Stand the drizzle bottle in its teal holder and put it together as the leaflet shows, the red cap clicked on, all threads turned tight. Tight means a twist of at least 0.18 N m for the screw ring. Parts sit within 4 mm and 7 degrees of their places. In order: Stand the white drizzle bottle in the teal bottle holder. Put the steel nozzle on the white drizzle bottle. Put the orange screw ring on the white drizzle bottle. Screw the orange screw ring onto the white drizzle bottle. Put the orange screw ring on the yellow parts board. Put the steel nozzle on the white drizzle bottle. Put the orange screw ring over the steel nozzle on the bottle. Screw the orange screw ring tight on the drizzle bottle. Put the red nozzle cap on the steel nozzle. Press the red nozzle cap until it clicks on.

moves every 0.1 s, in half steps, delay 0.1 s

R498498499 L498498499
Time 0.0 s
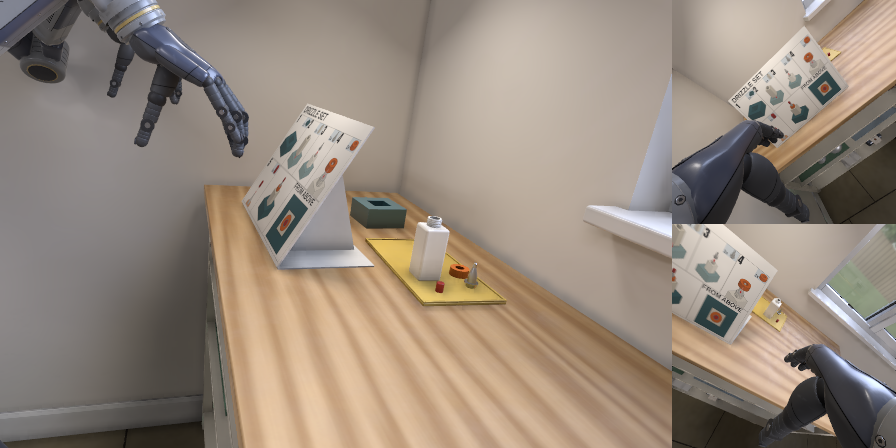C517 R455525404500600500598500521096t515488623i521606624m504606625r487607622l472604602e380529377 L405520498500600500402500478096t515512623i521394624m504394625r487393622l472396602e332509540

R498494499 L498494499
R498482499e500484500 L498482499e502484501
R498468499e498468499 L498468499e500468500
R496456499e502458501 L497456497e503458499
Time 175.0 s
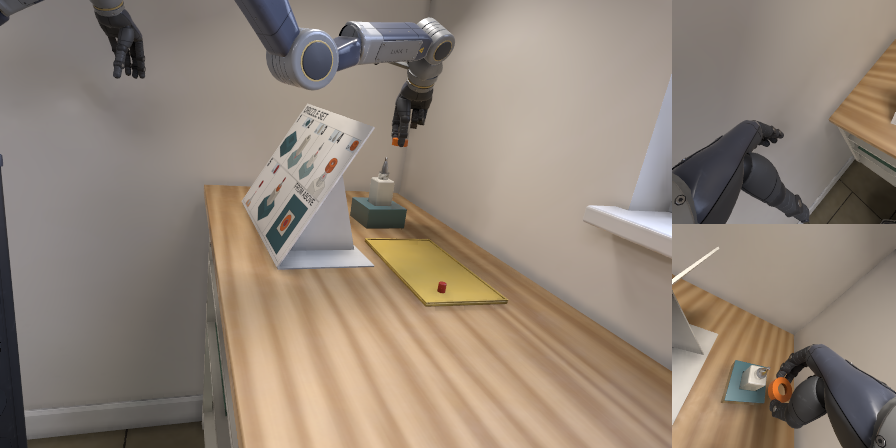C517 R541529526500600499498501600029t515523624i523568625m507568625r490542556l478541551e486493453 L385512530500600500498500400096t515512623i521394624m504394625r487393622l472396602e315497501

R482526539502486499500
R489534518
R497530505502498501500
R499526498
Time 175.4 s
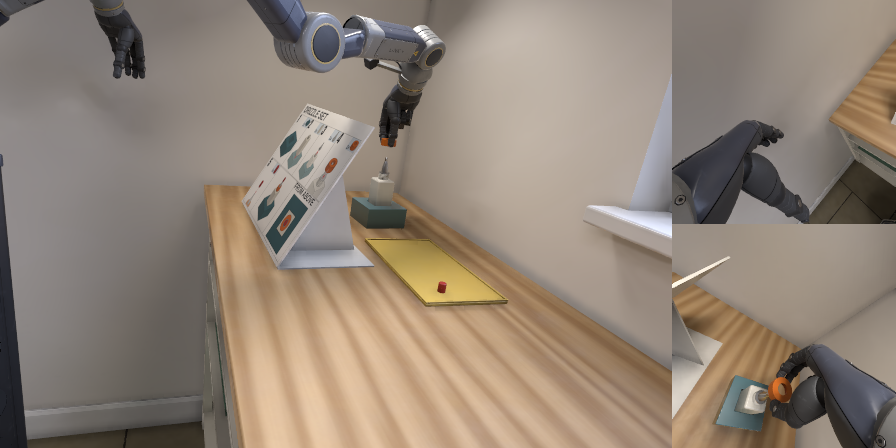C517 R537533536500600500487500599029t515523624i523568625m507568625r490542556l478541551e487487458 L385512530500600500498500400096t515512623i521394624m504394625r487393622l472396602e315497501

R501516496
R499510496
R499504498
hold
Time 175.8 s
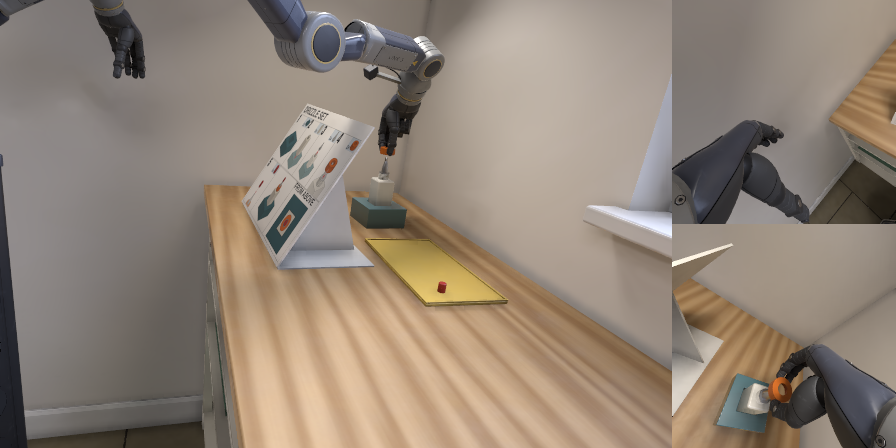C517 R537538536500600500487500599029t515523624i523568625m507568625r490542556l478541551e487487458 L385512530500600500498500400096t515512623i521394624m504394625r487393622l472396602e315497501

hold
hold
hold
R497500495
hold
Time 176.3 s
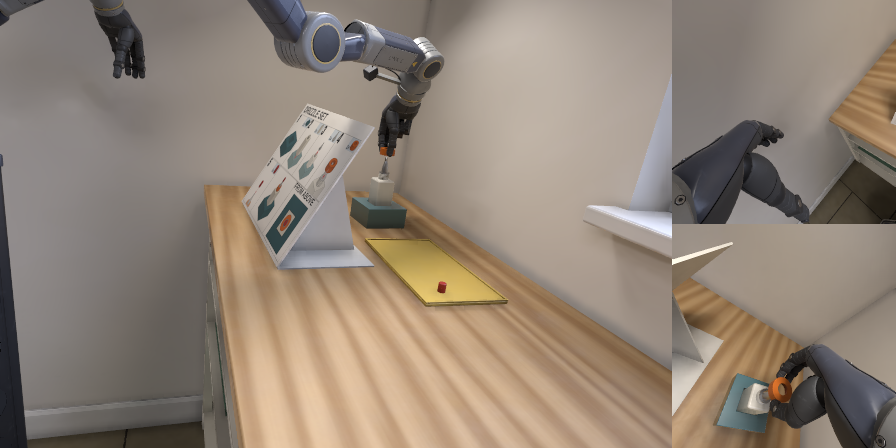C517 R537538536500600500487500599029t515523624i523568625m507568625r490542556l478541551e487487458 L385512530500600500498500400096t515512623i521394624m504394625r487393622l472396602e315497501

R499498496
hold
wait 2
R498504499
R500510500
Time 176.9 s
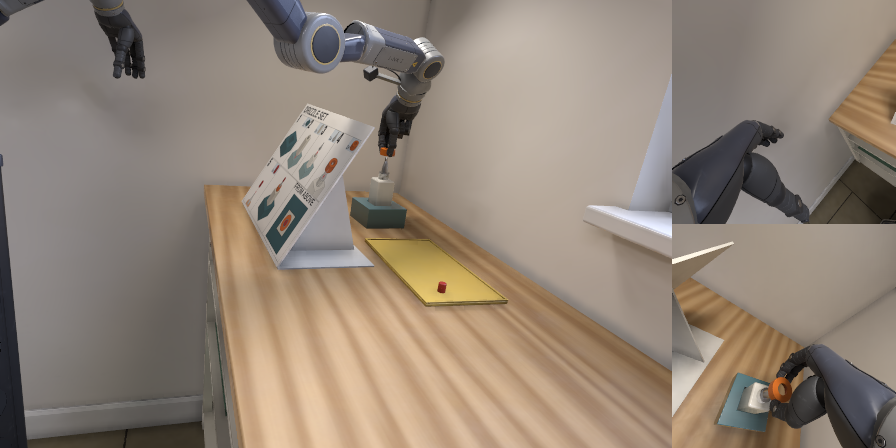C517 R537538535500600500487500599029t515523624i523568625m507568625r490542556l478541551e487487458 L385512530500600500498500400096t515512623i521394624m504394625r487393622l472396602e315497501

R500516500
R501518498
R499518498
R499518498
